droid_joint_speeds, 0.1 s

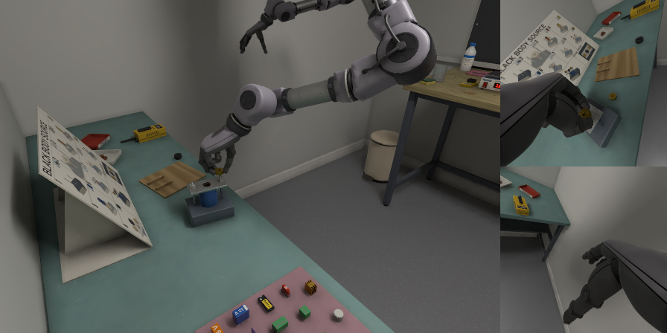R joints -30 67 126 29 -49 45, 402 -424 293, 0 0 -100, 100 0 0, 96, tips 15 -12 123, 26 105 124, 5 106 125, -16 106 122, -40 102 103. L joints -40 36 113 5 -37 39, 287 427 138, 0 0 -100, -99 -16 0, 16, tips 15 -30 124, 22 -60 125, 5 -62 125, -12 -43 56, -28 -40 51. Torso joints 781. Base. Camera 14 1092 564, 23 -83 -51, -97 -26 -2

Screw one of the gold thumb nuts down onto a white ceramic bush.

[0.01, 0.00, 0.00, 0.00, 0.00, -0.01, 0.00, 0.000, 0.000, 0.000, 0.000, 0.000, 0.000, 0.000, 0.000, 0.000, 0.000, 0.000, 0.000, 0.000, 0.000, 0.000, 0.07, -0.05, -0.07, 0.04, 0.02, -0.09, 0.99, 0.000, 0.000, 0.000, 0.000, 0.000, 0.000, 0.000, 0.000, 0.000, 0.000, 0.000, 0.000, 0.000, 0.000, 0.000, 0.000, 0.000, 0.000, 0.00]
